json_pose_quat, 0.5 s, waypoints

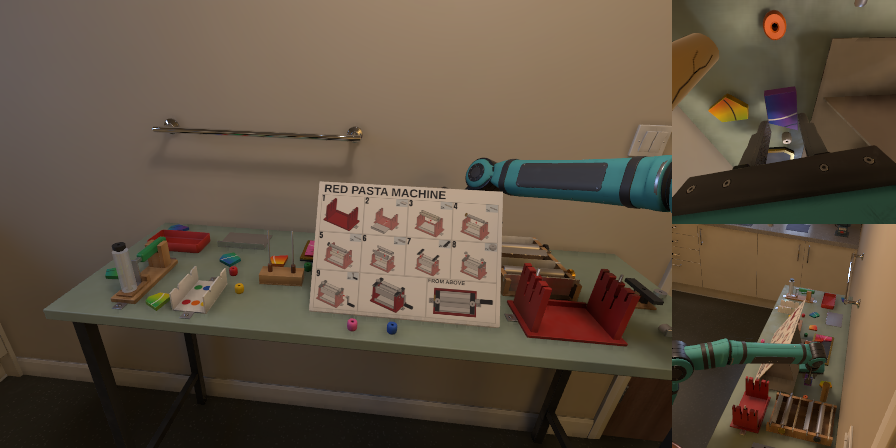R 840 203 900, 8 36 -93, -98 19 -2, 39. Base. Camera 119 751 1343, 87 -28 -41, -29 -96 3
{"arm": {"position": [0.840, 0.203, 0.900], "rotation": [0.151, -0.627, 0.755, 0.115], "gripper": 0.039}, "base": [0.000, 0.000, 0.000]}

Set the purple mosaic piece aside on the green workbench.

{"arm": {"position": [0.863, 0.286, 1.090], "rotation": [0.180, -0.673, 0.717, 0.021], "gripper": 0.036}}
